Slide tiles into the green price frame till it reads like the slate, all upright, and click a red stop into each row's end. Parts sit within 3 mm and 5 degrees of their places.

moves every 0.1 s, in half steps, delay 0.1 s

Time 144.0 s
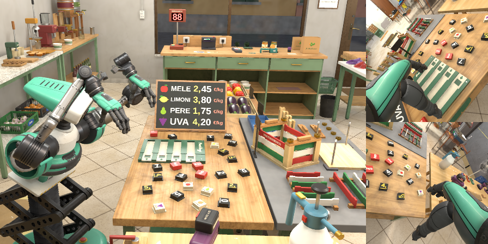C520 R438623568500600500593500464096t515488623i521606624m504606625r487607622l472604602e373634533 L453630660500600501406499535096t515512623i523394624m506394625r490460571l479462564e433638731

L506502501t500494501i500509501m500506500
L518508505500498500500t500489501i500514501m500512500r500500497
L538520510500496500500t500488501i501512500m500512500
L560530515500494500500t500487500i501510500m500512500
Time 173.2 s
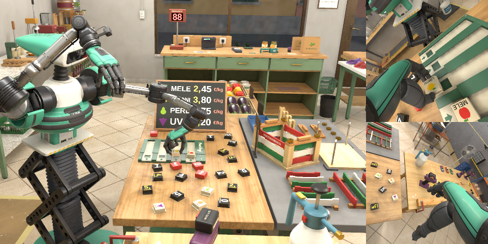C520 R441578545500600500582500443096t515488623i521606624m504606625r487607622l472604602e360584536 L495682638503600501600497498032t515476624i524429625m507429625r490458556l478458551e470627698

L500516504
L496506500501500503500
L493502501502500505500
L496502503500500512500
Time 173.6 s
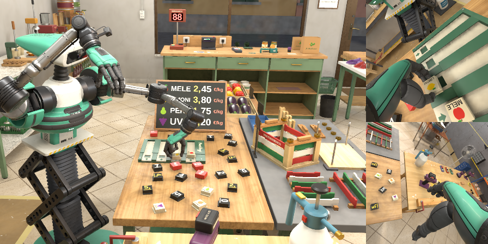C520 R441578545500600500582500443096t515488623i521606624m504606625r487607622l472604602e360584536 L495686639508600503600492499032t515476624i524429625m507429625r490458556l478458551e469628700

L502504505498500515500
L503504511499500511500
L504502518
L502500529
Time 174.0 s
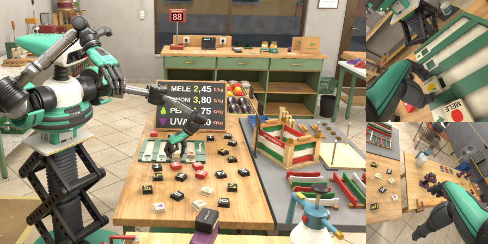C520 R441578544500600500582500443096t515488623i521606624m504606625r487607622l472604602e360584536 L495687640500600502600500499032t515476624i523430625m507429625r490458556l478458551e469629698

L500500537t502485496i499507498m499507498
L501500531t501495499i500502499m500502499
L501500519t500501500i500499500m500499500
L500500509t500501500i500499500m500499500
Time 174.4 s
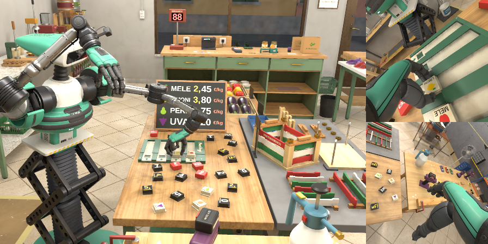C520 R441578545500600500582500443096t515488623i521606624m504606625r487607622l472604602e360584536 L495687646500600502600500499033t515477624i523429625m506429625r490458556l478458551e468629704

Lt500502500i500498500m500498500
Lt500502500i500498500m500498500
Lt500506500i500495500m500495500r500501501l500501501
Lt500505500m500496500r500503503
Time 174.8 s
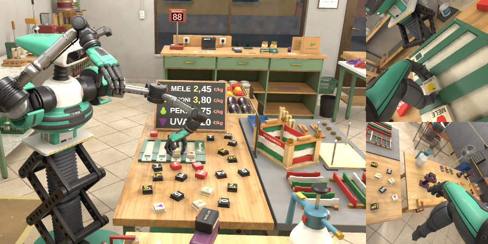C520 R441578545500600500582500443096t515488623i521606624m504606625r487607622l472604602e360584536 L495687647500600502600500499038t515479624i524427625m507427625r490458556l478458551e468629704

Lt500503500r500501506l501502505
L500496500r500501505l501501503
L500484500l501501506
L499470497500498500500r500500502
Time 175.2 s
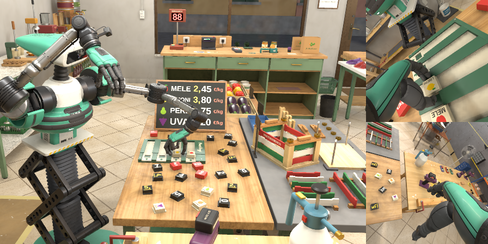C520 R441578545500600500582500443096t515488623i521606624m504606625r487607622l472604602e360584536 L495687647500600502600500499046t515484624i524423625m507423625r490460561l478460555e468629704

L502456492499482502500r500500502l500501504e504480505
L509446480499464502500t500503500i500497500m500497500r500500502
L519452458499444502500m500496500r500500502
L526464437498432503500t500503500i500497500r500500502
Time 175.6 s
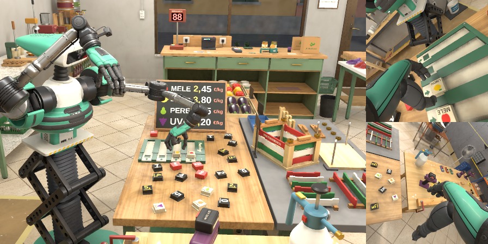C520 R441578545500600500582500443096t515488623i521606624m504606625r487607622l472604602e360584536 L496678645499600502599501513048t515484624i524422625m507422625r490460564l478461559e469625705

L530478425497426505500
L532488422496424503500
L533494420497424501500
L532496422497424501500e501498494
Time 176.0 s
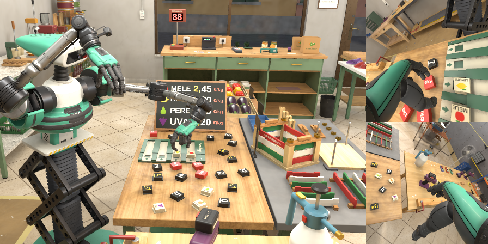C520 R441578545500600500582500443096t515488623i521606624m504606625r487607622l472604602e360584536 L502673630496600500579503561053t515487624i524419625m507419625r490460566l478461560e469626702

L532500422496424500500e501496498
L533500420494426499500e501498498
L533500420494426499500
L533498420496424500500
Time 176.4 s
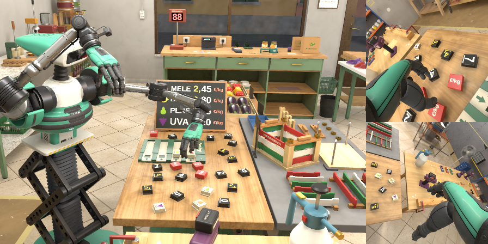C520 R441578545500600500582500443096t515488623i521606624m504606625r487607622l472604602e360584536 L509673613496600497534504594053t515487624i524419625m507419625r490460566l478461560e470625700

L531500419497424498500
L530500418496424495500
L531502419496424495500
L530504418496424495500e504476436
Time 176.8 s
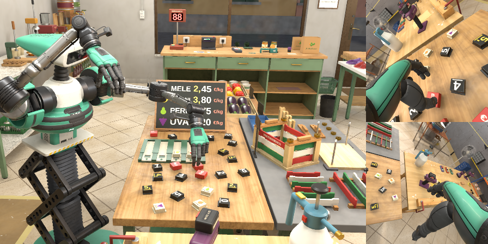C520 R441578545500600500582500443096t515488623i521606624m504606625r487607622l472604602e360584536 L517673596500600494479506597053t515487624i524419625m507419625r490460566l478461560e471624694

L530510418497424496500
L530512421497426496500
L527518431498434495500
L521520443498444495500
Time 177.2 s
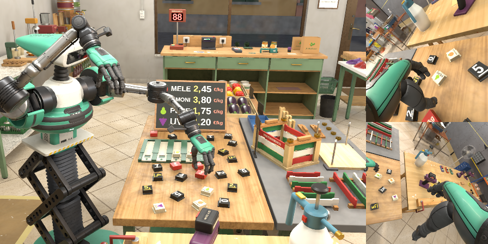C520 R441578545500600500582500443096t515488623i521606624m504606625r487607622l472604602e360584536 L523674578504600493430508571054t515487624i524419625m507419625r490460566l478461560e470620677

L514518462500460496500
L507514479502476497500
L503508490502488497500
hold
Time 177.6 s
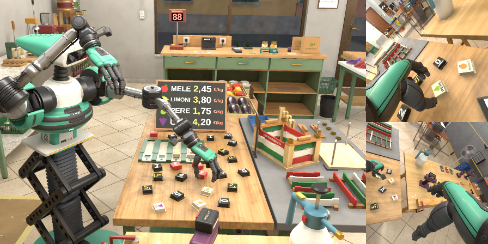C520 R441578544500600500582500443096t515488623i521606624m504606625r487607622l472604602e360584536 L527678569508600495412510547054t515487624i524419625m507419625r490460566l478461560e465622661

hold
hold
L503518499
L504536497
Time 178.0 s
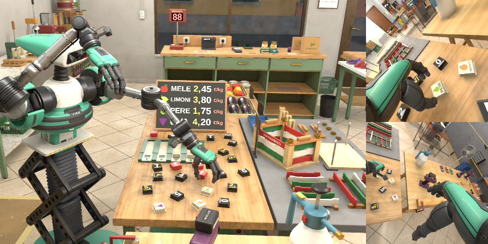C520 R441578545500600500582500443096t515488623i521606624m504606625r487607622l472604602e360584536 L527678569509599495411510545054t515487624i524419625m507419625r490460566l478461560e465622660

L505546496
L504544497498500499500t500496500i500503500m500502500
L503534499t500491500i500508500m500508500
L502522501t500498500i500501500m500502500
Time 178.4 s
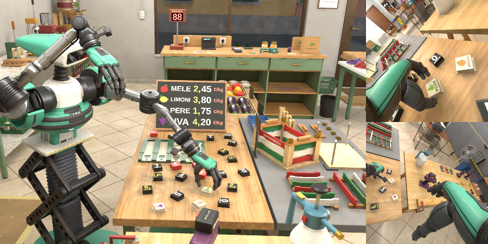C520 R441578544500600500582500443096t515488623i521606624m504606625r487607622l472604602e360584536 L528687568509599495411511545052t515486624i524420625m507419625r490460566l478461560e463626657

L500512500t500493499i500503500m500503500r500500499l501500499
Lt500499500i500502500m500502500r500499500l501500500
Lt500496500i500505500m500505500
Lt500497500i500505500m500505500r500500501
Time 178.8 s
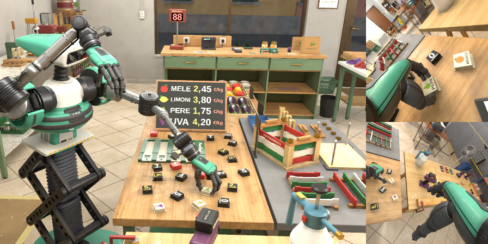C520 R441578545500600500582500443096t515488623i521606624m504606625r487607622l472604602e360584536 L528691568510599495412511545040t515479624i524425625m507424625r490460565l479461559e462628656

Lt500499500i500501500m499500500
Lt501491498i500503499m500503499r500500499l500500499
L500498500t501483496i499507498m500507497r500500497l500500497
L500488500t502479495i499510498m500509497
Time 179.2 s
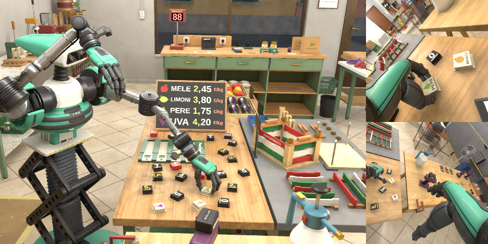C520 R441578545500600500582500443096t515488623i521606624m504606625r487607622l472604602e360584536 L528691568510599495411511545037t515478624i524427625m506427625r490460565l479461559e462628656

L499472502r500500497l501500497e506480506
L496450507500508500500t502480495i499511498m499510497r500500497e516468525
L489434516500516500500r500500497l501499498
L473438540500526500500r500500497l500500498
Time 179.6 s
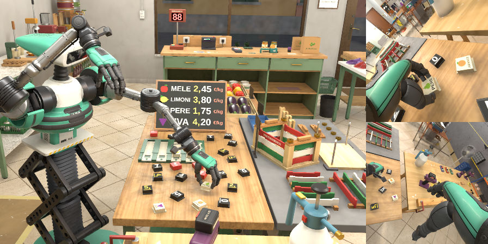C520 R441578544500600500582500443096t515488623i521606624m504606625r487607622l472604602e360584536 L528683569510599495413511549035t515477624i524428625m506427625r490460561l479461555e464624659

L458448563500532500500
L447466578500534500500t501480495i499510498m500509498r500499497l500500498
L440482583501536503500e513486624
L439492585501536503500e502488616
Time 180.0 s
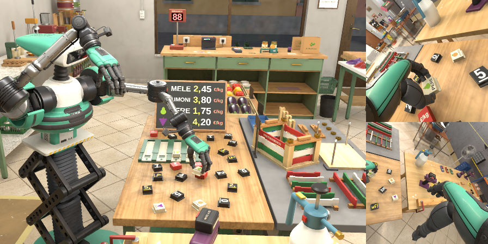C520 R441578545500600500582500443096t515488623i521606624m504606625r487607622l472604602e360584536 L518674583509599492427512567035t515477624i524428625m506427625r491459558l479461553e471619681

L439498585502536501500r499499499l500499499
L439500585502536501500
L439504585501536503500
L442502584501536503500r500499499l500499499
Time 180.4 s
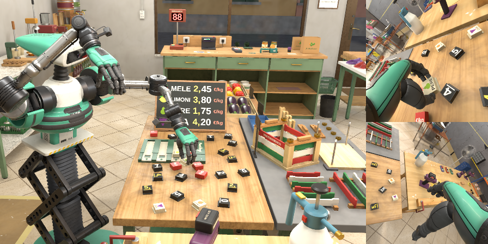C520 R441578545500600500582500443096t515488623i521606624m504606625r487607622l472604602e360584536 L505673601507599491447511584035t515477624i524428625m506427625r490459557l479460552e469618705

L442502584502538501500
L439502585502538501500
L439506585501536503500
L442512584501536503500
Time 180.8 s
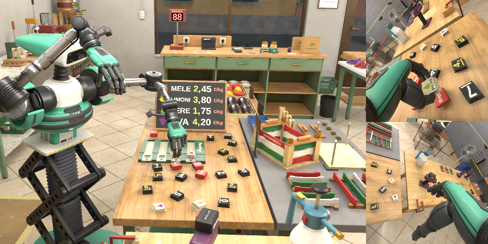C520 R441578545500600500582500443096t515488623i521606624m504606625r487607622l472604602e360584536 L492673619504599490471511595035t515477624i524428625m506427625r490458556l478459551e461618725

L444518581502536501500
L452524569500532500500
L462528556499526502500
L474526538501518503500
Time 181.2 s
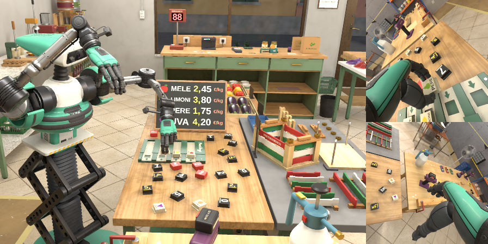C520 R441578545500600500582500443096t515488623i521606624m504606625r487607622l472604602e360584536 L481677635502599489494511599035t515477624i524428625m506427625r490458556l478459551e451617740

L486520522502512501500
L492510510
hold
hold
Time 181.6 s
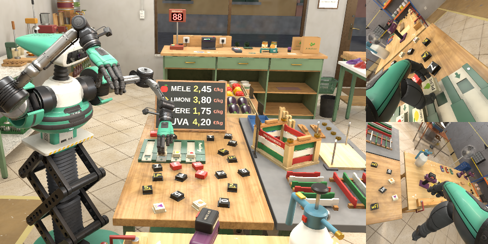C520 R441578545500600500582500443096t515488623i521606624m504606625r487607622l472604602e360584536 L478681639501599489502511599035t515477624i524428625m506427625r490458556l478459551e447617743

hold
L499518502501500494500
L497532505502500488500
L495528504501500489500
L497516501
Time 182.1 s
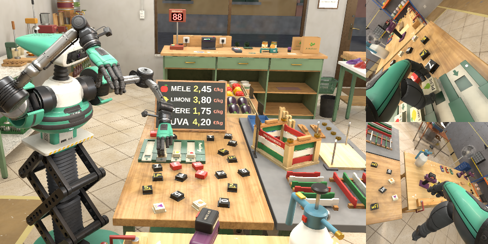C520 R441578545500600500582500443096t515488623i521606624m504606625r487607622l472604602e360584536 L478684640505599490502510599035t515477624i524428625m506427625r490458556l478459551e447617743

L496506500499500502500
L493502501499500506500
L496502503500500512500
L503504504501500514500t502485497i499508499m500507498
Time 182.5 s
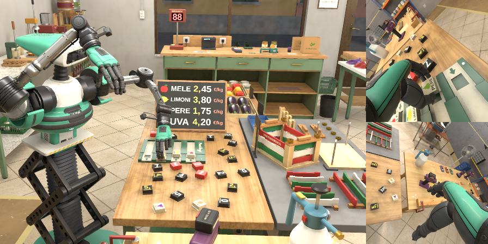C520 R441578545500600500582500443096t515488623i521606624m504606625r487607622l472604602e360584536 L477687640505599490502510599035t515477624i524428625m506427625r490458556l478459551e447618743

L503504511500500512500t501495499i500503499m500503499
L503502520t500501500i500499500m500499500
L501500535t500501500i500499500m500499500
L501500547t500502500i500498500m500498500
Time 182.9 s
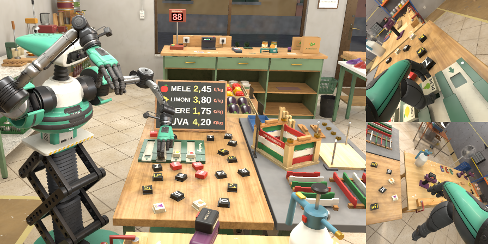C520 R441578544500600500582500443096t515488623i521606624m504606625r487607622l472604602e360584536 L477687642497599490501510599037t515479624i524427625m506426625r490458556l478459551e447618743

L502500549t500502500i500498500m500498500
L501498547t500505500i500496500m500496500r500501501l500501501
L501498535r500503503l501502503e475498516
L500500521r500501506l501502505e487502511
